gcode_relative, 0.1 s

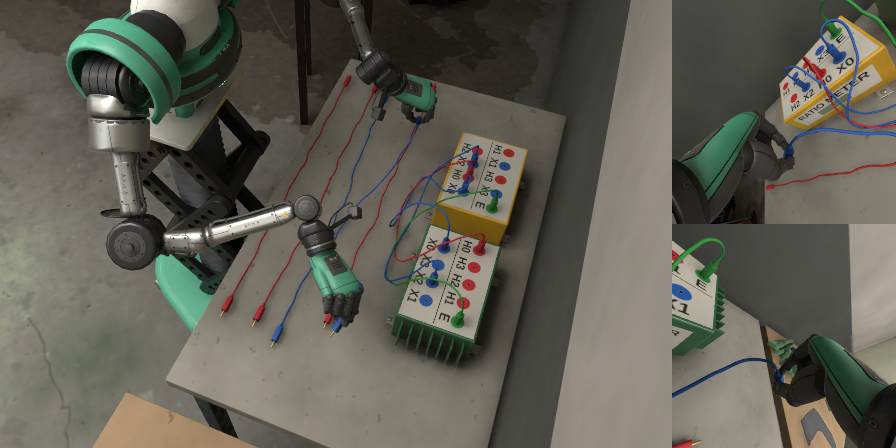R 507 -366 160, 11 -43 -89, 81 -47 33, 2, tips 15 34 124, 16 57 125, 7 45 63, -10 43 56, -22 42 51. L 495 207 158, 0 30 -95, -97 -22 -7, 2, tips 15 -35 124, 16 -59 126, 7 -44 65, -10 -42 58, -21 -41 53. Base. Camera 667 -858 1209, -19 54 -82, 94 35 1

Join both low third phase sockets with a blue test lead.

T1 G91 G1 X7.5 Y12.3 Z8.7 A2.2 B-2.1 C-2.4 S0.0
T2 G91 G1 X13.8 Y-6.2 Z8.8 A-3.0 B-0.8 C0.7 S0.4
